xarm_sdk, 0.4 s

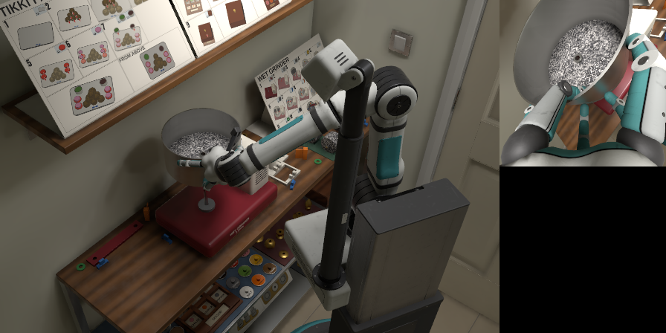R 328 373 1199, 80 -1 -61, -61 1 -80, 54, tips 0 3 139, 89 -22 144, 27 43 148, -27 43 149, -88 -24 145. Base. Camera -821 722 2286, 68 -28 -68, -37 -93 0
arm.set_servo_cartesian([327.9, 373.3, 1198.9, -127.3, -0.1, -90.8])
arm.set_gripper_position(289)
arm.move_thumb(0.0, 2.9, 139.1)
arm.move_index(89.1, -22.1, 143.8)
arm.move_middle(27.2, 42.9, 147.6)
arm.move_ring(-27.2, 43.0, 148.7)
arm.move_little(-88.0, -23.7, 144.5)
base.move(0.0, 0.0, 0.0)

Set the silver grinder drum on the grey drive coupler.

arm.set_servo_cartesian([327.2, 372.6, 1193.5, -124.1, -0.3, -90.8])
arm.set_gripper_position(207)
arm.move_thumb(0.0, 16.6, 127.1)
arm.move_index(74.9, -26.1, 148.7)
arm.move_middle(25.0, 33.2, 147.0)
arm.move_ring(-22.6, 30.3, 147.2)
arm.move_little(-73.0, -28.5, 148.7)
base.move(0.0, -0.2, 0.0)
